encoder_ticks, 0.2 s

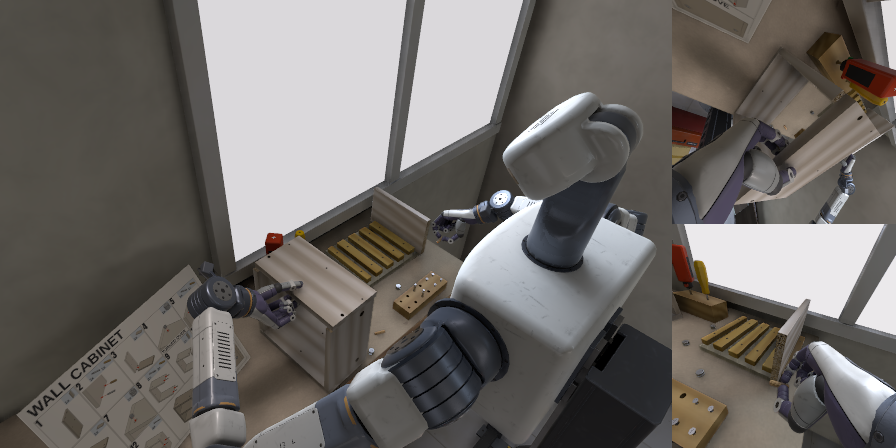R joints -13 62 -5 82 118 -36 -37, 465 -456 86, 10 48 -87, 99 6 14, 0, tips 17 36 106, 19 54 108, 6 44 66, -10 42 60, -22 40 54. L joints 31 44 -35 98 102 -79 111, 480 106 252, -16 -99 0, -1 0 100, 13, tips 15 -32 124, 24 -60 125, 6 -60 125, -10 -40 66, -21 -39 59. Torso joints 919. Base. Camera -71 545 1031, 54 -55 -64, -69 -73 4
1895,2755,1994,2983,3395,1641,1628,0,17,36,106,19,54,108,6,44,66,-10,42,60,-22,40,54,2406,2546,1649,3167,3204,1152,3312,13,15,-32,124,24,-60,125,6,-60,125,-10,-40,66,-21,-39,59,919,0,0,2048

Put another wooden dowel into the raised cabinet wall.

1803,2784,2118,3061,3445,1614,1538,0,18,41,104,20,50,105,6,44,64,-11,43,58,-22,41,53,2407,2546,1649,3167,3205,1151,3314,0,18,-60,114,21,-46,120,5,-48,119,-10,-40,63,-21,-39,57,918,0,0,2048
